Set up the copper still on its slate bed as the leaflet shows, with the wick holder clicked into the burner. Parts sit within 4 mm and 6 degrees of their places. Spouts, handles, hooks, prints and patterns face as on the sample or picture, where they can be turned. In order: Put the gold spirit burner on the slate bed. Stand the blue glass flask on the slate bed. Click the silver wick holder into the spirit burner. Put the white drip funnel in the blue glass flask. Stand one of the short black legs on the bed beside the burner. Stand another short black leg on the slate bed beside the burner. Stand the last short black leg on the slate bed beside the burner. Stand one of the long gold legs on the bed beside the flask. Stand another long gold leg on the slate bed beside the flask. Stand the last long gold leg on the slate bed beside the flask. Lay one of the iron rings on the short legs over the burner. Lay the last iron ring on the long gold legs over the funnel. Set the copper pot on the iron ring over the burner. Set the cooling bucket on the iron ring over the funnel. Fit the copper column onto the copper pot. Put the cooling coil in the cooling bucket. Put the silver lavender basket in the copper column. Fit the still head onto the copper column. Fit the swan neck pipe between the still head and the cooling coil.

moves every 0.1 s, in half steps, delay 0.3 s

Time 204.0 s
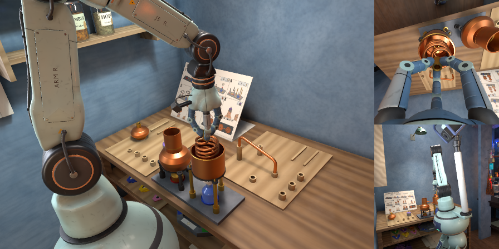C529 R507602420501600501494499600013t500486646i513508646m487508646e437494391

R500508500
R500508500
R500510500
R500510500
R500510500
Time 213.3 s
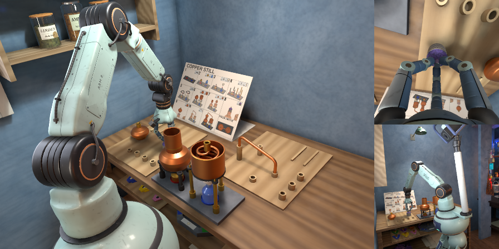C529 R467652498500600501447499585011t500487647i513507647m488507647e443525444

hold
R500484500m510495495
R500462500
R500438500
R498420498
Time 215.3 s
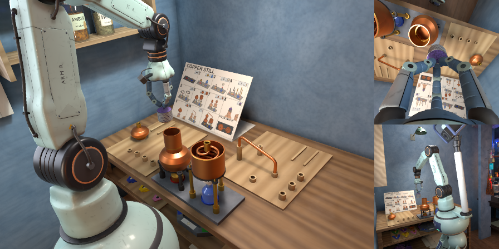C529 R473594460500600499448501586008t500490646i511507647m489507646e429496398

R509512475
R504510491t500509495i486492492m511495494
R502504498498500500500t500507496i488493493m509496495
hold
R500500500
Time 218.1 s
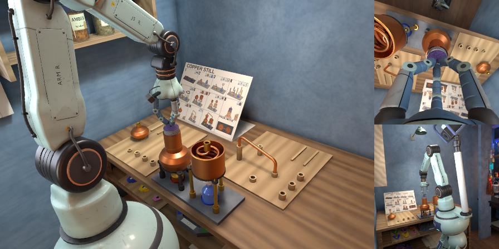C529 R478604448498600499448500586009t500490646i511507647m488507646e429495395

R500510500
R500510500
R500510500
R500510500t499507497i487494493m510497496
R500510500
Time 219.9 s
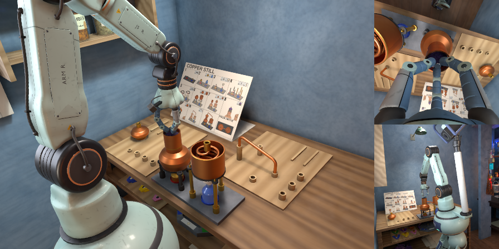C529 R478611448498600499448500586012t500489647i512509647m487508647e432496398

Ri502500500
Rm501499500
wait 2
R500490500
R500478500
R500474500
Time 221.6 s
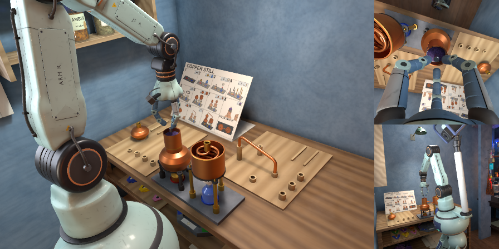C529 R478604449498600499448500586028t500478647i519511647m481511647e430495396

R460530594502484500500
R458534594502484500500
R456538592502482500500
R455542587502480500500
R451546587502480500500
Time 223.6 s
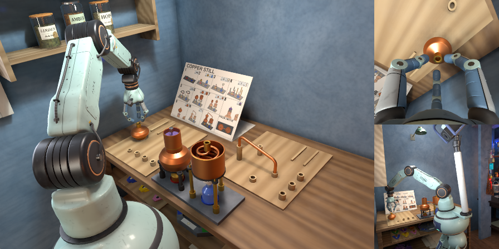C529 R431642529500600500412500548036t500474647i523513647m478513647e425537453

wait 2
R500502500
R500506500
R500510500
R500510500
R500510500
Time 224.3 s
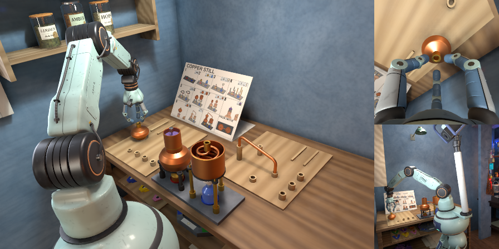C529 R430642530500600500412500548036t500474647i523513647m478513647e425538454

R500510500
R500510500500498502500
R500510500
R500510500500500500500
R500510500
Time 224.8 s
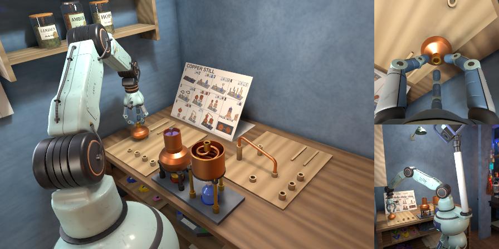C529 R430645530500600500412500548036t500474647i523513647m478513647e425539455

R500510500
R500510500
R500510500
R500510500
R500506500
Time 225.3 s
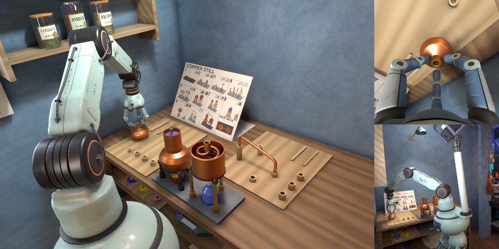C529 R430648530500600500412500547036t500474647i523513647m478513647e425541456

hold
hold
R500500500t500505500i494497500m505497500
hold
Rt500505500m505497500
Rt500505500i494496499m505497500
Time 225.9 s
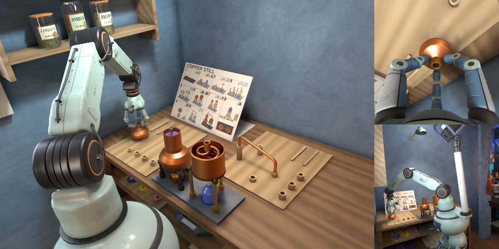C529 R430650530500600500412499547036t500474647i523513647m478513647e425542456

Rt500505500i494497500m505497500
Rt500505500i495497500m505497500
Rt500500499i499499500m505497500
Rt500504498i495497497m504497497
Rt500510496i488493493m511494493
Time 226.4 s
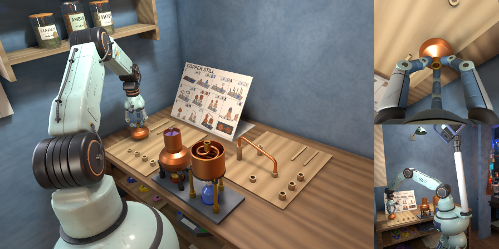C529 R430650530500600500412500547019t500482647i515509647m485509647e425542456

Rt500513495i485491491m514492491
hold
Rt500511495
hold
hold
R500482500
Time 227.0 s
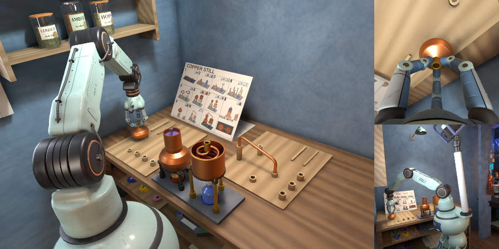C529 R430650530500600500412500547015t500483647i513508647m487508646e425542456

R503462496
R509440483500504500500
R518428469498510500500
R530422451498514500500t500512494i485489491m515491492
R538426436500516500500t500514493i483488489m516490490
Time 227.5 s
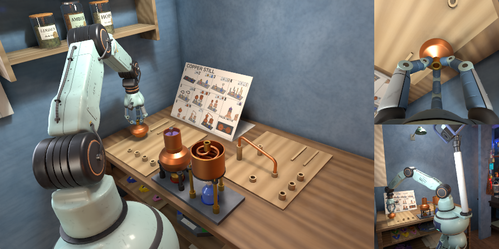C529 R430645529500600500412500547015t500483647i513508647m487508646e425540455

R544430427500518500500t500515492i482487488m518489489
R547432425498520500500
R549436426498522500500
R550440426498524500500
R555442425498526500500
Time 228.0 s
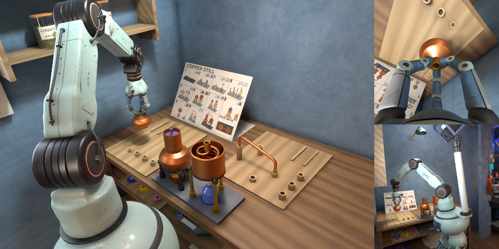C529 R440625514500600501420499560015t500483646i513508646m487507646e428521441

R557442425498526500500
R557444425498524500500
R557446425498524500500
R555448423496524499500
R554450419496524499500
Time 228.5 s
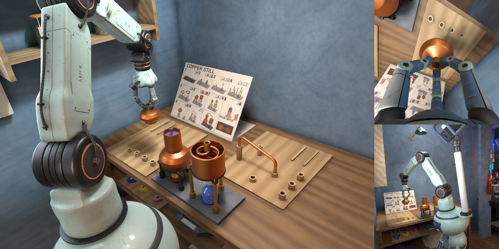C529 R454609493500600501436499576015t500483646i513508646m488507646e431506423

R549452413498524500500
R547454411498522500500
R543460412498518500500
R539466414498516500500
R532474425498510500500
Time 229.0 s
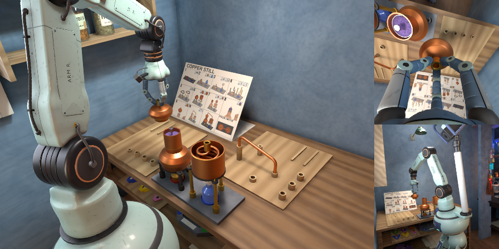C529 R469596471499600500454500589015t500483646i513508646m488507646e430498405

R526484440498506498500i483486488m517489489
R518498459
R511506476498502500500
R506506489
hold
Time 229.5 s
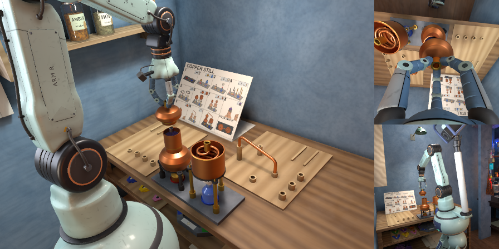C529 R477589451500600500464500593015t500483646i513508646m488507646e426494391

hold
hold
hold
R500512500
R498524500
R498524498498500500500
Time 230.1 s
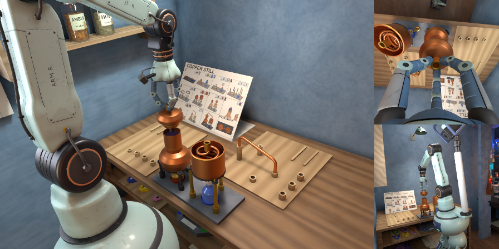C529 R478590449500600499464501593015t500483646i513508646m488507646e425494390

R498518498
R498510500
hold
hold
hold
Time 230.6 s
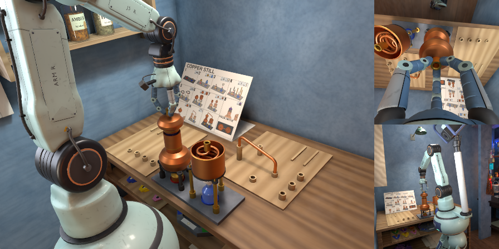C529 R478595449500600498464502593015t500483646i513508646m488507646e427494392

hold
R500500500500500498500
R500504498
R500506498
R500506498
R500508500
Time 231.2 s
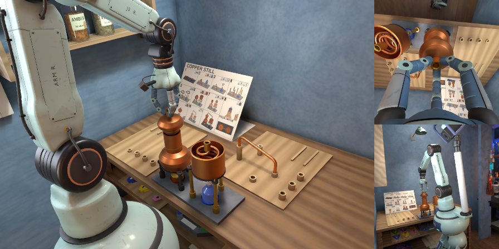C529 R478596449501600498464502593015t500483646i513508646m488507646e426494392

R500508500
R500508500
R500508500
R500506500t500516492i483486489m516488490
hold
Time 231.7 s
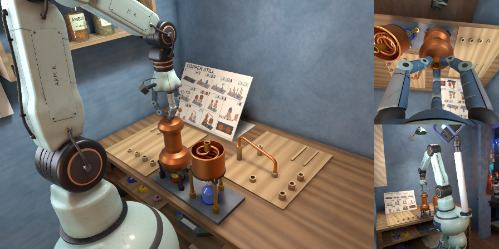C529 R478598449501600498464502593015t500483646i513508646m488507646e427494392

hold
Rt500512494i487489492m513491492
Rt500504498i496496498m505497498
Rt500499500i501501500m499501500
Rt500497500i503502500m497502500
Rt500495500i504502500m496503500
Rt500495500i506503500m494504500
Rt500498500m495503500
Ri503502500m497502500
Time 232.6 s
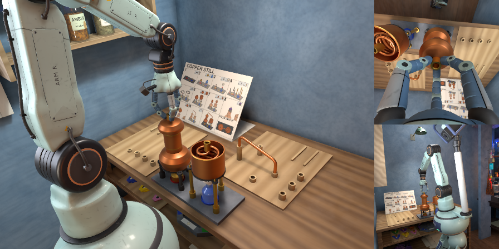C529 R478599449501600498464502593019t500481647i514509647m486508647e427494393

hold
hold
R500482500t500488500i510506500m490506500
R506466499500502500500
R531458500502508500500i509505500m491505500
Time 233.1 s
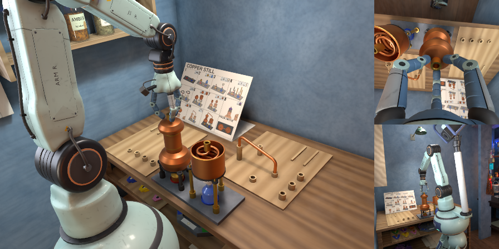C529 R478599449501600498464502593030t500477647i520512647m480512647e427494393

R559462499504514503500
R587482502503522505500
R602504507503530507500
R594530518505534507500
R578546529505536507500
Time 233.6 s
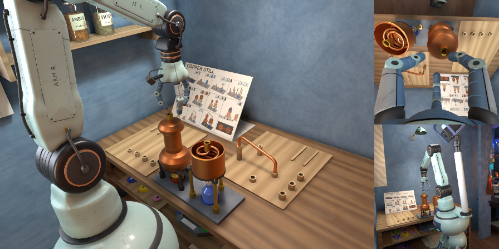C529 R487590448499600500471500596053t500465647i530517647m470517647e428494392

R569550531503536507500
R567550531503536507500
R571544525505536507500
R576536518504536509500
R579526513502536509500
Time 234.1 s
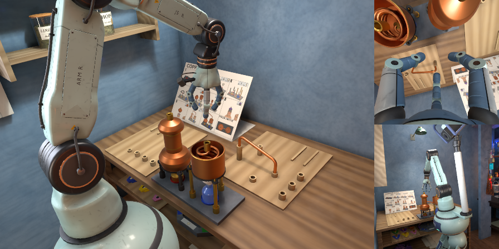C529 R509600455492600504503496600054t500465647i530518647m470518647e448500405

R584522510502536509500
R584522506502536509500
R587526504502536511500
R587538504500536510500
R581554503500534510500
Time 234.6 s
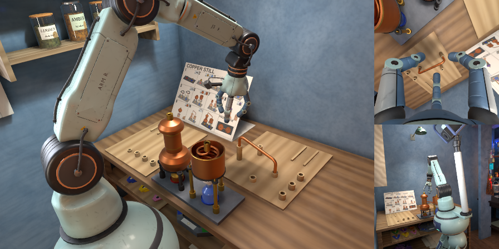C529 R530608459486598510537496593054t500465647i530518647m470518647e468511412

R565572502500532510500
R549584501500528508500
R530580502499522506500
R514570501499516504500
R506548501
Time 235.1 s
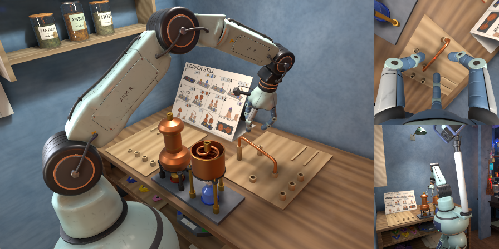C529 R551622460479597516564501577054t500465647i530518647m470518647e489528415

R500530498
R500516500
hold
R500500500
hold
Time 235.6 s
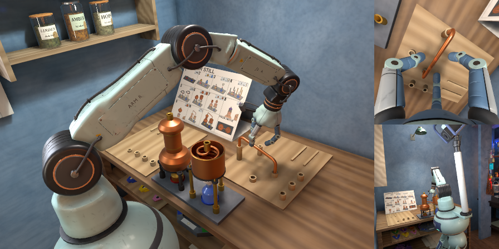C529 R554637460478596517571503570054t500465647i530518647m470518647e497538417

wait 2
R498514500
R496530497500500498500
R498536498
R500532500
R500520500
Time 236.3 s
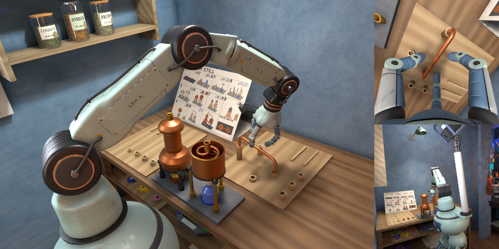C529 R554638460479596517571503570054t500465647i530518647m470518647e497539417

hold
hold
hold
Rt500505501i496498501m503498501
Rt500504501i497498501
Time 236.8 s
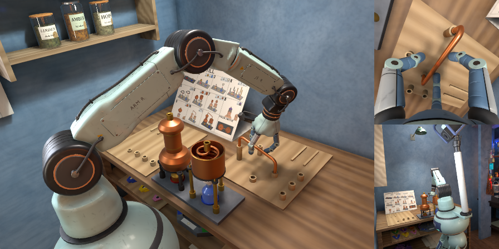C529 R554644460479596517571503570054t500465647i530518647m470518647e498541418

Ri497498501
Rt500504501i496497500m504498500
Rt500504501i495497499m504497500
Rt500504501i495497499m505497500
Rt500504501i495497499m505497499
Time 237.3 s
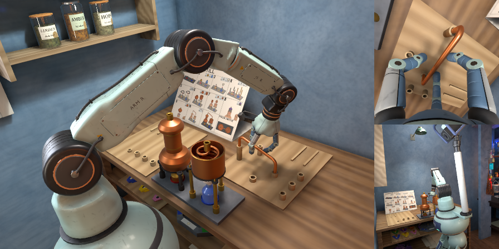C529 R554644460479596517571502570047t500469648i527516648m473516648e498541418

Rt500504501m505498499
Rt500504500
Rt500505500i498499500
Rt500506500
Rt500506499
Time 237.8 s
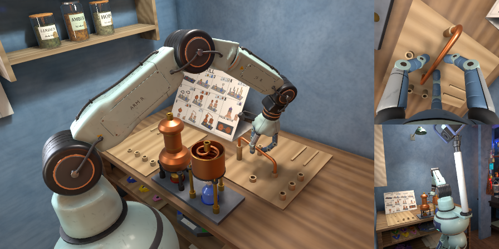C529 R554644460479596517571502570032t500476649i521512647m479512647e498541418

Rt500507499
Rt500508498
Rt500507498
Rt500508498
Rt500509497m500499500
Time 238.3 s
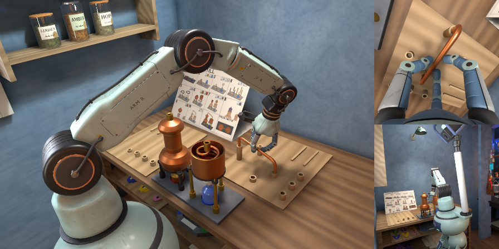C529 R554644460479596517571502570025t500485648i520511647m480512647e498541418

Ri501498499m499498500
Rt500510495i502497499m499496500
Rt500511494i502495499m500494499
Rt500511494i501494499
R500498500t500511494i499494499m501493499
